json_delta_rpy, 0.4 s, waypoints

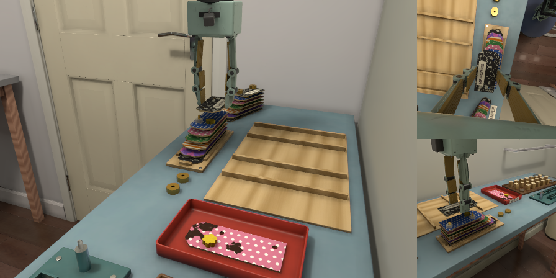R 530 576 1054, 1 0 -100, -100 -1 -1, 64. Camera 808 -215 1302, -32 86 -41, 94 35 1

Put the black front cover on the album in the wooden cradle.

{"arm": {"position": {"x": -15.1, "y": 8.2, "z": -17.4}, "rotation": {"roll": 0.3, "pitch": 0.8, "yaw": 0.0}, "grip": 0.35}}
